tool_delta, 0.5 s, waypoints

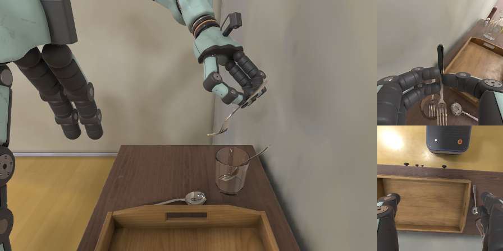R -139 157 204, 0 100 0, -1 0 100, 152, tips 0 -92 177, 15 90 178, -15 90 178. L 116 185 453, 40 60 -69, -78 -17 -60, 1, tips 0 14 158, 15 -9 160, -15 -10 160. Camera 423, 1 47 88, 100 -1 0

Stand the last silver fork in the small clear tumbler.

R500500500 L516497523500520522499t500498498i500502499m500502499
